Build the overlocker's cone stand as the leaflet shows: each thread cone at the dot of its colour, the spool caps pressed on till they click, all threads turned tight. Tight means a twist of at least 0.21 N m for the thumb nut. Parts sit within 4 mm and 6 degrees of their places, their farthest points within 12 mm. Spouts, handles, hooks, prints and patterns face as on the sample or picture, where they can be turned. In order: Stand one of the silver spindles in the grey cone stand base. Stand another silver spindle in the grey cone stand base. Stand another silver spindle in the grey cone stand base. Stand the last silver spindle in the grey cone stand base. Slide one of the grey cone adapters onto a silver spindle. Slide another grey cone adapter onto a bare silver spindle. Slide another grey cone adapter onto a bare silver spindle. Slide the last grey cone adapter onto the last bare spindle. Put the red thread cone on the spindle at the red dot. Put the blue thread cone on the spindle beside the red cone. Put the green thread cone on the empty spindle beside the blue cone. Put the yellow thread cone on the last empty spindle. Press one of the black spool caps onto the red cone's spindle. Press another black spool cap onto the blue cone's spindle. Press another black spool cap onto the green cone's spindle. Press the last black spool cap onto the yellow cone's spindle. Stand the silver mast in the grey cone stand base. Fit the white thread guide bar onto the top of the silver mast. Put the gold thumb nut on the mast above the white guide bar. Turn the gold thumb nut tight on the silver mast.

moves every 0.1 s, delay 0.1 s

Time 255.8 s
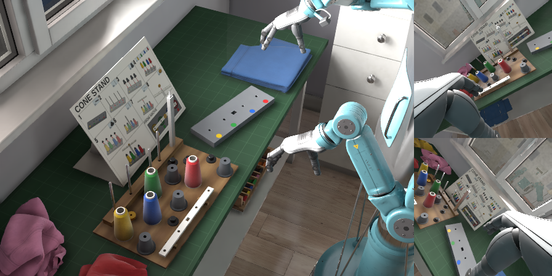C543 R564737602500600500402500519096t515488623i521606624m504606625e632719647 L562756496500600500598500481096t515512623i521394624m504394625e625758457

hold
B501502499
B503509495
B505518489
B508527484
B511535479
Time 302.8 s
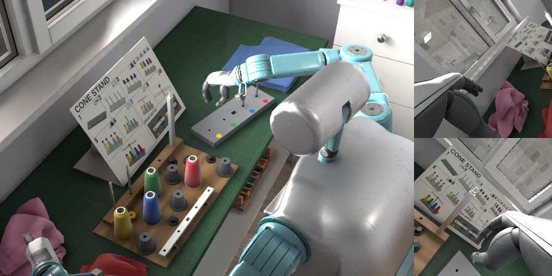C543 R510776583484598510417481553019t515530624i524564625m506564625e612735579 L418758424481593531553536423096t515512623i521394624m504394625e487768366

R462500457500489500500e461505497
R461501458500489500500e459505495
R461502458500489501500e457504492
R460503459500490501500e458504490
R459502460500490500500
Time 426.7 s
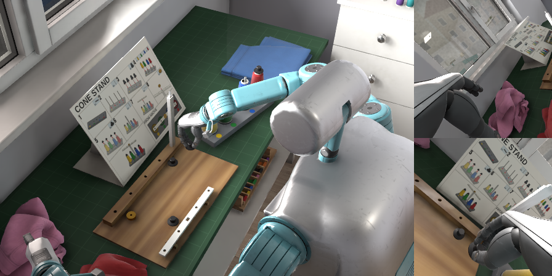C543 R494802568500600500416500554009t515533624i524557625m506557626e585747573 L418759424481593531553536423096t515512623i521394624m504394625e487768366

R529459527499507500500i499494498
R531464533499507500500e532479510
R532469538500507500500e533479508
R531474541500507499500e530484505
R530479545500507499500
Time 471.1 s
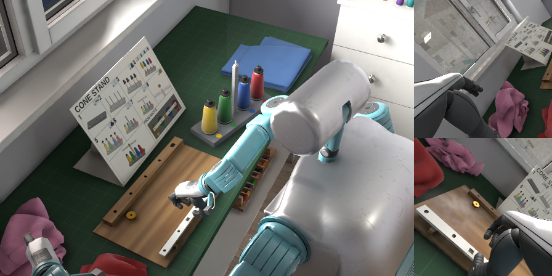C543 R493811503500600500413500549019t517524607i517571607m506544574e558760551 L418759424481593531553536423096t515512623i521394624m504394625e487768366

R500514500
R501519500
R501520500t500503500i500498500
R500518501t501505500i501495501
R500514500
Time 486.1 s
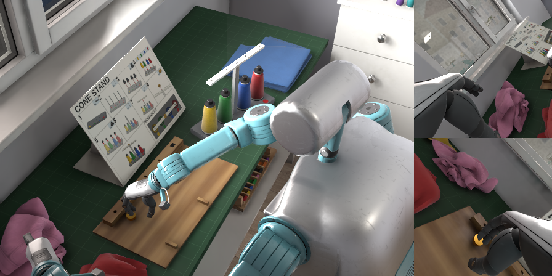C543 R458814506500600500404500528038t515520624i524573625m506573625e545755536 L418759424481593531553536423096t515512623i521394624m504394625e487768366

hold
R496502501500502502500
R492503502501505505500
R491505502502506506500
R492506502502506506500
R494508502
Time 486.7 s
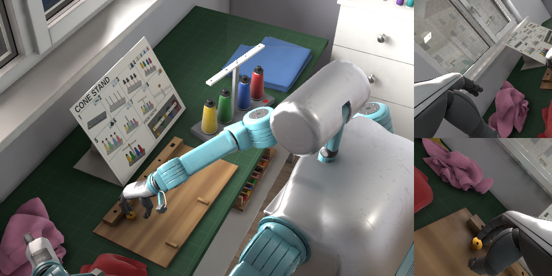C543 R456815506495600502406495533038t515520624i524573625m506573625e544757534 L418759424481593531553536423096t515512623i521394624m504394625e487768366

R498510500
R504507499
R510504496e503501506
R513503495
R514504495m501498500
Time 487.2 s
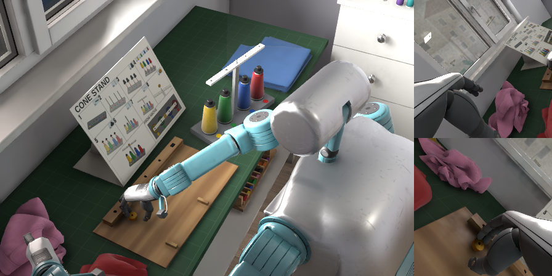C543 R456817506491600503407490536039t515520624i524574625m506575625e545758534 L418758424481593531553536423096t515512623i521394624m504394625e487768366

R514504495
R513504496m501497500
R507504498499500496500m500497500
R501505500498500494500m500496500
R497506502497500493500
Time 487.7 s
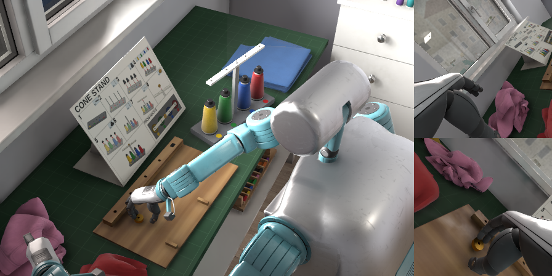C543 R460817504493600503407492536039t515520624i524574625m507575625e547759536 L418758424481593531553536423096t515512623i521394624m504394625e487768366

R496506501497500493500
R498505500
Rm499498500
Rm499500500
Rm500502500
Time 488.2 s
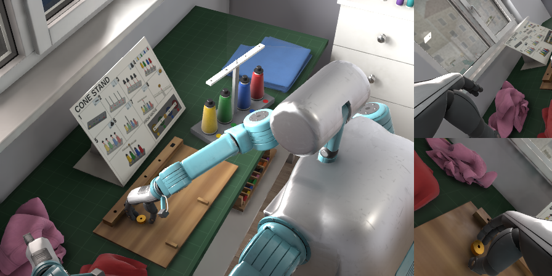C543 R459819505500600500407500536037t515520624i524573625m506571625e545758534 L418759424481593531553536423096t515512623i521394624m504394625e487768366

hold
R499501500t500504500i500495500m500495500
R498502499m500495500
Rt500504500i500495500m500495500
Rt500504500i500495500m500495500
Rt500504500i500495500m500495500
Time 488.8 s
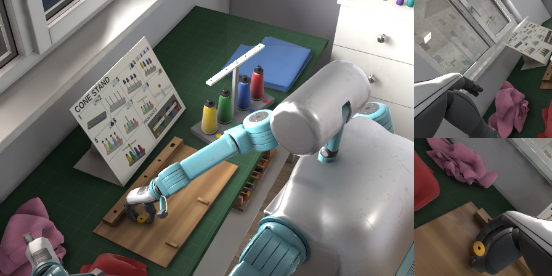C543 R459819504500600500407500536029t515524624i524568625m506568625e545758533 L418759424481593531553536423096t515512623i521394624m504394625e487768366

Rt500504500i500495500m500495500
Rt500504500i500495500m500495500
R500499500t500502500i500499500m500499500
R500494500t500507498i500498499m500498498
R500486500t501513496i499496498m500496497
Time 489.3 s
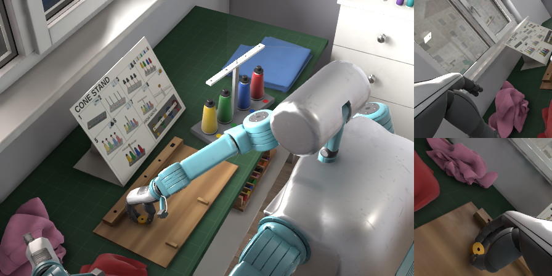C543 R459819504500600500407500536022t515526625i524563626m507563626e545758533 L418759424481593531553536423096t515512623i521394624m504394625e487768366

R500480500t501513496i499495498m500494497
R500479500t501512497i499493498m499493498
R500485500
R500492500
Rm500494498
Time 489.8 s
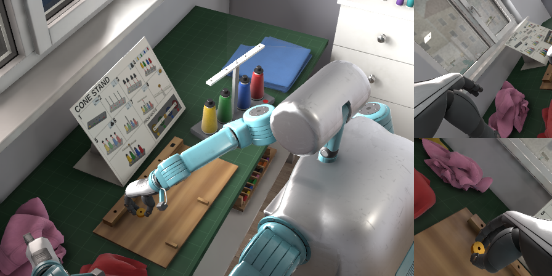C543 R459810505499600500407500536020t515528624i524563625m506563625e544755535 L418759424481593531553536423096t515512623i521394624m504394625e487768366

hold
hold
R504495508e503494509
R510487518
R516477529500498500500
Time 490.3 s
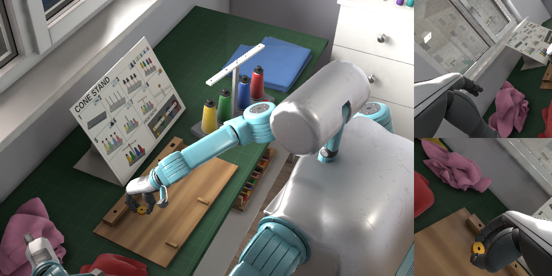C543 R460809507500600500407500536020t515528624i524563625m506562625e545754537 L418759424481593531553537423096t515512623i521394624m504394625e487768366

R520470536500495500500
R522466540500493499500
R523465541500492499500e529480540
R524466542500492500500e531479538
R524467542500492500500e533480534
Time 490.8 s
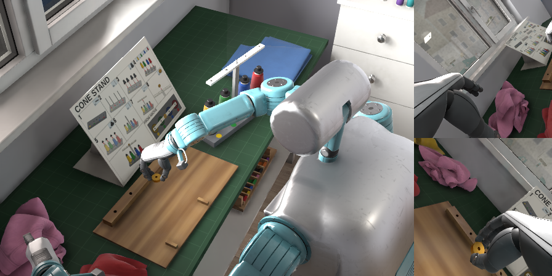C543 R471793526500600500403500526020t515528624i524563625m506562625e556747556 L418759424481593531553537423096t515512623i521394624m504394625e487768366

R524469543500493499500e534482529
R524469543500493499500e534483525
R525471544500493499500e536483523
R525472545500492500500
R525473545500492500500
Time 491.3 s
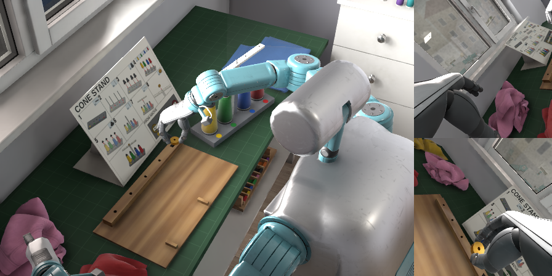C543 R484777548500600500401500513020t515528624i524563625m506562625e574737571 L418759424481593531553537423096t515512623i521394624m504394625e487768366

R526475545500493500500
R526476546500493499500
R526477547500493499500
R527479548500492500500
R528481548500492500500
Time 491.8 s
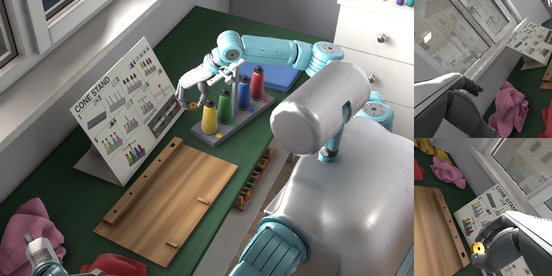C543 R497764572500600500400500500020t515528624i524563625m506562625e590732577 L418759424481593531553537423096t515512623i521394624m504394625e487768366

R528483549500493500500
R527485549500493499500e513491502
R528487549500492499500
R528488549501492500500
R528491550501492500500
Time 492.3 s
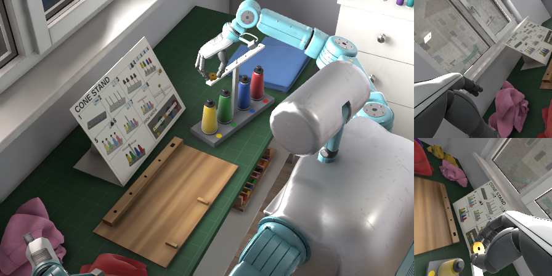C543 R512756597500600499401500486020t515528624i524563625m506562625e598729579 L418759424481593531553536423096t515512623i521394624m504394625e487768366

R528493550501493500500
R526494547500495499500
R524494544501496499500
R518498532
R512503520
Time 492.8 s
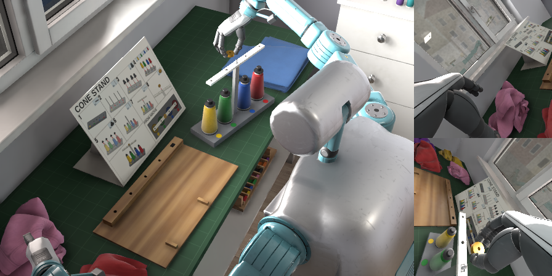C543 R525753621499600499403499476020t515528624i524563625m506562625e592723578 L418759424481593531553536423096t515512623i521394624m504394625e487768366

R506509510
R501512504
R500510501
hold
hold
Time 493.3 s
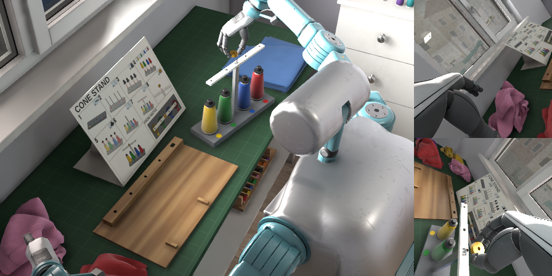C543 R527757625500600500403500476020t515528624i524563625m506562625e588723577 L418759424481593531553536423096t515512623i521394624m504394625e487768366

hold
R502500497
R505500494
R506501493
R505501493
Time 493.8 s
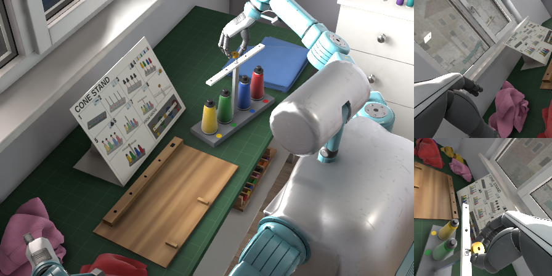C543 R529757623500600500403500476020t515528624i524563625m506562625e592724578 L418759424481593531553536423096t515512623i521394624m504394625e487768366

R503502496
R501504499
R500504500
R500503500
R500502500
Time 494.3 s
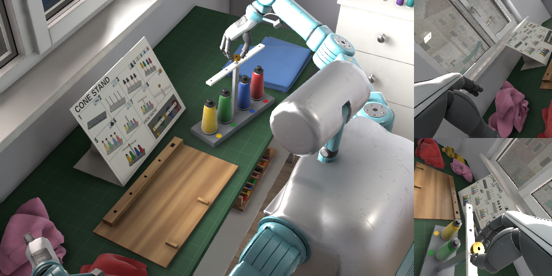C543 R530758622500600500403500476020t515528624i524563625m506562625e596727578 L418759424481593531553536423096t515512623i521394624m504394625e487768366

hold
hold
hold
R500503499t501514497i498492498m500494498
R500505500500502500500t501515496m500493497e506500500
R500504500499513500500
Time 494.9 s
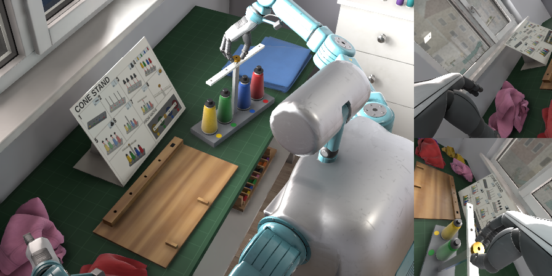C543 R530760622500600500403500476020t515528624i524563625m506562625e596727578 L418759424481593531553536423096t515512623i521394624m504394625e487768366

R501501501500527500500i498491497
R501500500500541500500
R501500500500549500500
R500500499500553501500
R499500499500554501500
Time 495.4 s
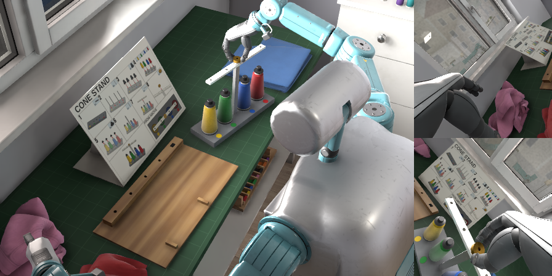C543 R530760622501600500407501537019t514528624i523563625m506562625e611729579 L418759424481593531553536423096t515512623i521394624m504394625e487768366

R499500500500555501500e497495500
R500500501500556501500
R500499501500557500500
R499499500500557500500t502513496i499493498m500494498
R499499500500550500500t501506499i500497499m500498499
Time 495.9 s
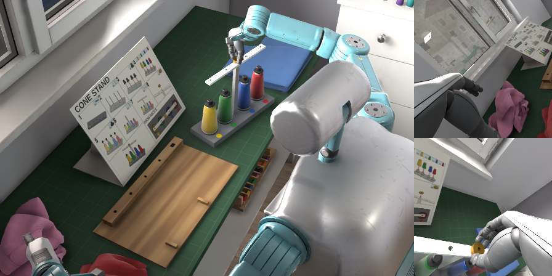C543 R530760622500600500479500598019t514528624i523562625m506562625e607727579 L418759424481593531553536423096t515512623i521394624m504394625e487768366

R500499500500540500500t500499500i500501500m500501500e463494496
R501499500500525500500m500501500
R501499499500511500500t500499500i499502500m500502500
R500500499t501498500i500502500m500502500
Rt501496500i500505500m500505500
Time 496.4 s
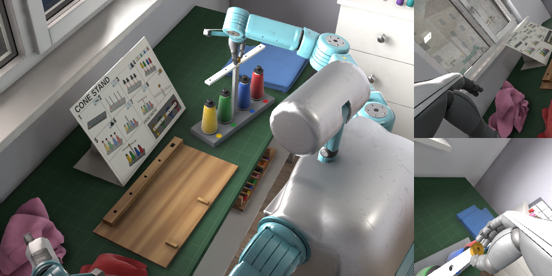C543 R530760622500600500528500596024t514526624i523565625m506564625e593726578 L418759424481593531553536423096t515512623i521394624m504394625e487768366

Rt501495500i500506500m500506500
R500501500t500498500m500505500
R500501500500498500500
R500500500500488500500
R500499500500475500500
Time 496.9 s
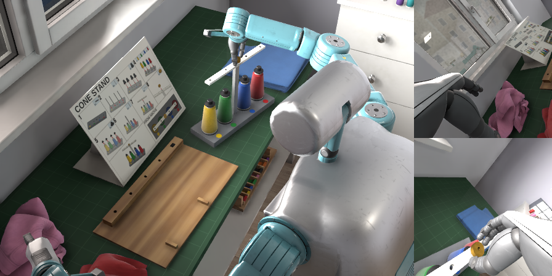C543 R530760622500600500525500597034t515522624i523571625m506571625e593726578 L418759424481593531553536423096t515512623i521394624m504394625e487768366

R501499500499461500500t501500500
R500499500499451500500
R500499500500445500500
R500499500500444501500e533499499
R500499499500445501500
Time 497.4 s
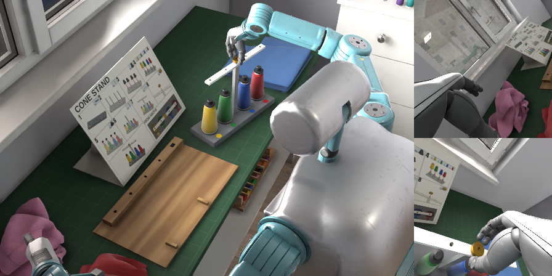C543 R530760622501600500450501586034t515522624i523571625m506571625e608728579 L418759424481593531553537423096t515512623i521394624m504394625e487768366

R500499500500447501500
R500501500500447501500
R500501501500447501500t500501500i501499500m500499500
R500501500500452501500t500507500i501494500m500493500
R499501499500460500500t500511500i500489500m500490500
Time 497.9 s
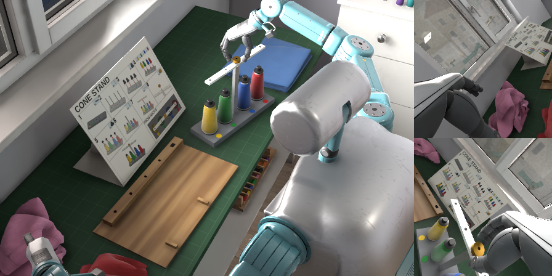C543 R530760622500600499401500510033t515523624i524571625m506570625e610728579 L418759424481593531553536423096t515512623i521394624m504394625e487768366

R499501499501475500500t500504500i500498500m500498500
R499500500501491500500t500508498i499497499m500497499
R501501500500509500500t500514496i499496498m500495497
R501500501500523499500t500514496m500493497
R501500501500536499500t501513496i499493498m500491496
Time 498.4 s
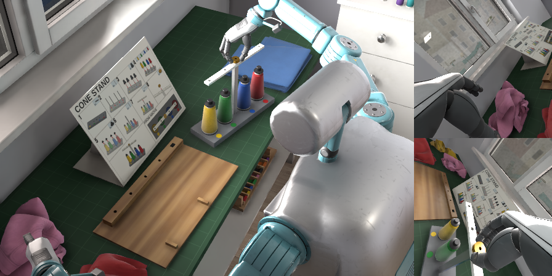C543 R530760621500600499400500490019t515531624i524564625m506566625e601728579 L418759424481593531553536423096t515512623i521394624m504394625e487768366

R500500501500545500500
R500500500500550501500i499494499e526494499
R500500500500553501500t502513496m499491497
R500500500500554500500t502514496i499495499
R500500500500555500500
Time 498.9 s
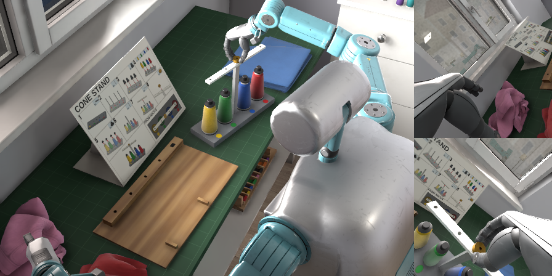C543 R530760622500600500426500567019t515530624i523563625m506565625e614727579 L418759424481593531553536423096t515512623i521394624m504394625e487768366

R499500501500555500500
R500500501500554501500t501513496m500492497
R500500501500549500500t501506499i500498500m500496499
R500500500500541500500t500499500i500501500m500501500
R500500500500527500500
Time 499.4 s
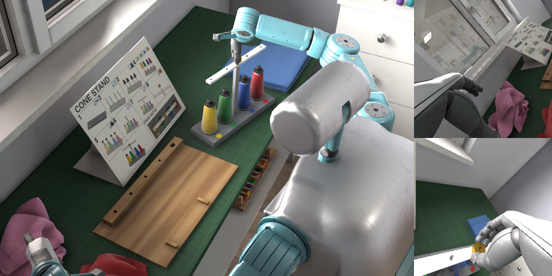C543 R530760622500600500507500600020t515530624i523563625m506565625e600727579 L418759424481593531553536423096t515512623i521394624m504394625e487768366

R500500500500512500500t500499500i500502500m500502500
R500500500500503499500t500498500i500502500m500502500
Rt500497500i500504500m500503500
R500500500t500495500i500505500m500504500
Ri500505500
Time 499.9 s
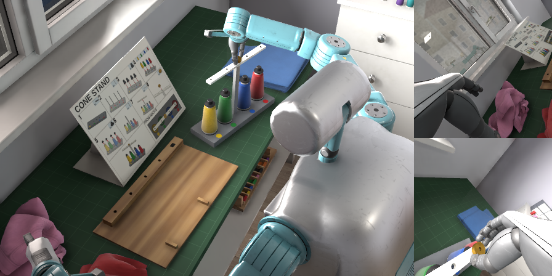C543 R530760622500600500525500597027t515526624i523567625m506569625e593726578 L418759424481593531553536423096t515512623i521394624m504394625e487768366

R500500500500498500500e504496500
R500499500500487500500
R501499500500474500500
R501500500499460500500
R501499500499451501500
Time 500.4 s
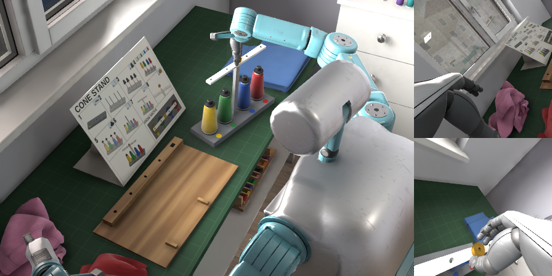C543 R530760622501600500500500600033t515523624i523571625m506572625e598726579 L418759424481593531553536423096t515512623i521394624m504394625e487768366

R501498500500446501500
R501499499500445501500t500499500
R500500500500446500500
R500500500500447500500e504500500
R500500501500448501500
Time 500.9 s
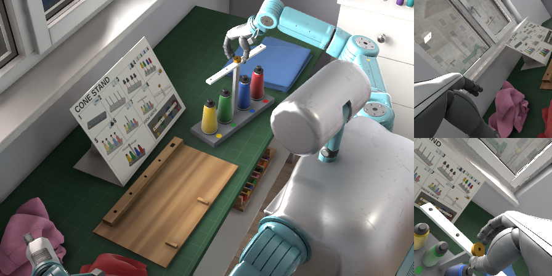C543 R530760622501600500419501558034t515522624i523571625m506572625e614728579 L418759424481593531553536423096t515512623i521394624m504394625e487768366

R500500501500449501500t500501500i500499500m500498500
R500501500500454501500t500507500i500494500m500493500
R500501499500461501500t500508500i500492500m500492500
R500501499500477500500t501504499i500499500m500498499
R500501499501493499500t501509498i500497499m500497498
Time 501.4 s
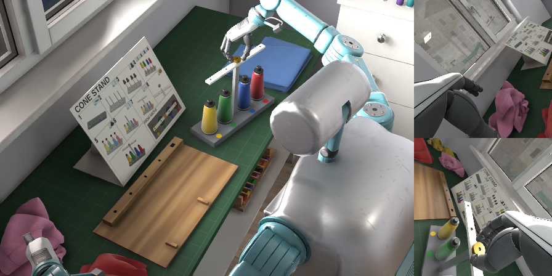C543 R530760622499600499401499484023t515527624i524565625m506566626e602728579 L418759424481593531553536423096t515512623i521394624m504394625e487768366

R500501500501510499500t501514496i499495498m500494497
R500500501500524500500t501514496i499493498
R500500501500537500500m500493498
R500500500500546500500e533498499
R500500499500550500500t501512497
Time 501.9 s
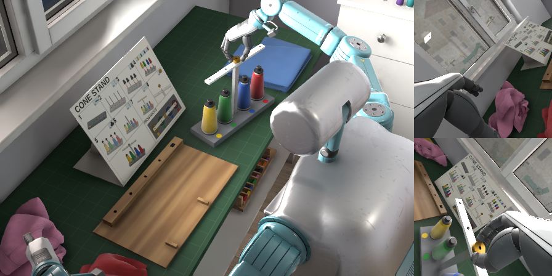C543 R530760622501600500402501519020t515530623i524565625m506566625e608729579 L418759424481593531553536423096t515512623i521394624m504394625e487768366

R500500500500552501500
R499500500500553501500
R499500501499554501500
R499500501499554500500e472494501
R499500501500554500500t502512497
